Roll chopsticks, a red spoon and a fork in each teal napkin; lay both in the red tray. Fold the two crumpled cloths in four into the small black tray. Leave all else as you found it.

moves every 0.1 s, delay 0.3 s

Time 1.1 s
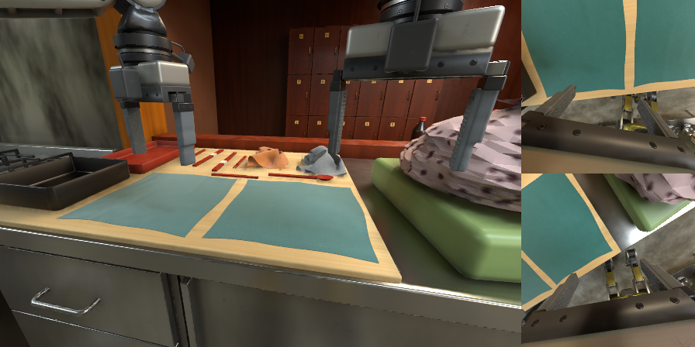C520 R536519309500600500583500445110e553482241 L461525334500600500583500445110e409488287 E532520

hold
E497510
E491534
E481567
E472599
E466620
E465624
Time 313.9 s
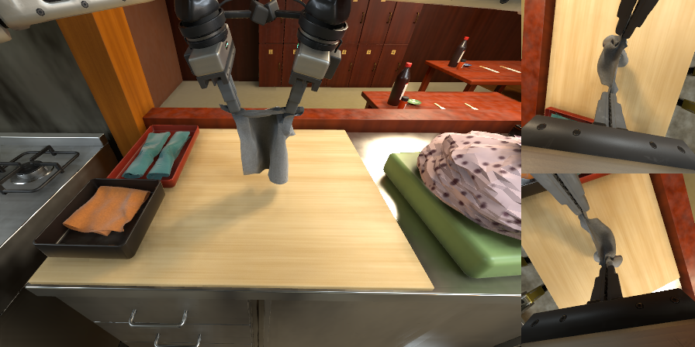C540 R515548354482595526521478595002e578502291 L488548355523595521495522403002e421506297 E500540

R505501501498503499500 L497501501500498501500
R505501501496505500500 L498501501500496500500
R503502501494508501500 L498501502499494498500
R501501502492511502500 L499501502498493497500
R501501501490513502500 L500501501498492497500
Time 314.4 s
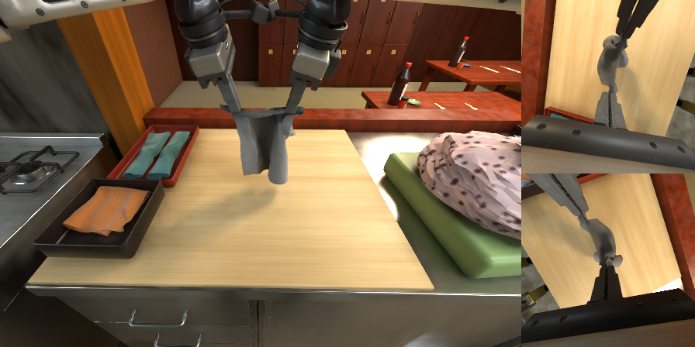C540 R515548354481595524524481595002e578502291 L488548355524595521497522403002e421506297 E500540

R501501501490513503500 L501501501499492497500
R501501500491513504500 L501500501499492496500
R501501500491513504500 L500500501498492496500
R501500501491513504500 L499501500497492497500
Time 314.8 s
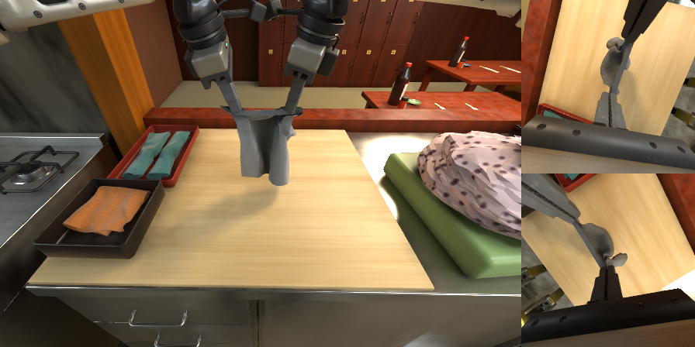C540 R515548354480597514541495591002e574503293 L488548355526594521509520402002e420507297 E500540

R501501501491513504500 L499501500497492497500
R501501500492513504500e498500501 L500500500497491496500
R501500500492513504500 L500500500497491496500
R500499500493513504500 L499500500496492497500
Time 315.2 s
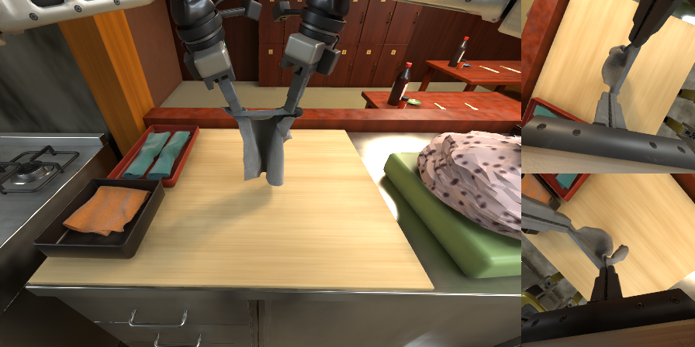C540 R515548354475597506557510581002e573505295 L488548355529593521521515403002e419507297 E500540

R500500500493513504500 L499500500496492497500
R501500500494514504500 L500500500496492498500
R501500500495514503500 L500500500496491498500
R500500500495514503500 L500500500495491498500e503496499
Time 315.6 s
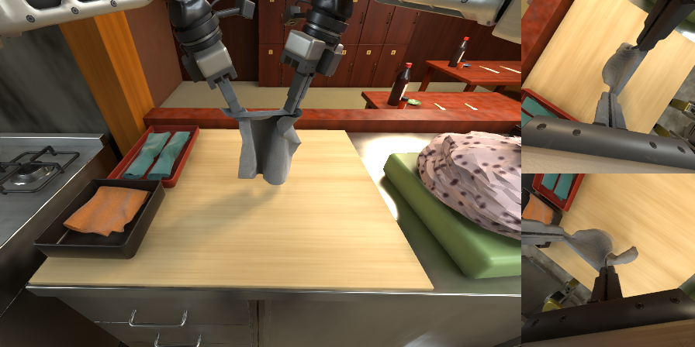C540 R515549354470595501571522567002e572506295 L488548355531593520534509406002e418508297 E500540

R500500500495515503500 L500501500495491498500
R501500500495515503500 L500500500495490498500
R501500500496515503500e507497496 L500500500495490498500
R500500500497513503500 L499500500495492498500
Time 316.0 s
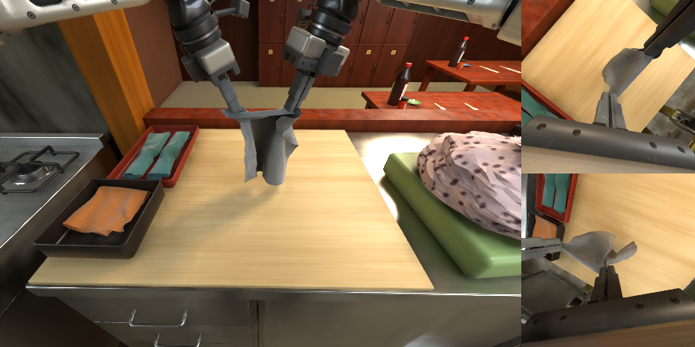C540 R515548354465594501584531545002e574506295 L488548355531594517548500412002e419507297 E500540

R500500500497511503500 L499500500496493498500
R500500500497509502500 L500500500497495498500
R500500500498506501500 L501500500498497499500
L500500500499498499500
